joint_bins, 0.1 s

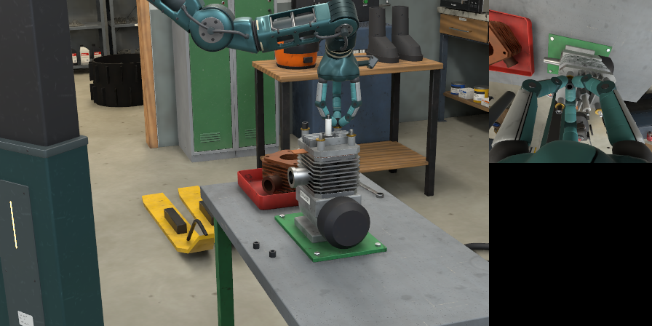R joints 59 43 58 40 -98 97, 407 -412 259, 0 0 -100, -86 -52 0, 8, tips 0 -14 152, 10 6 151, -10 6 151. Torso joints 828. Base. Camera -1030 -1164 664, 78 55 -30, 57 -82 -3

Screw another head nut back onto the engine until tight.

126 118 147 115 147 168 0 128 128 128 128 128 128 128 128 128 128 128 128 128
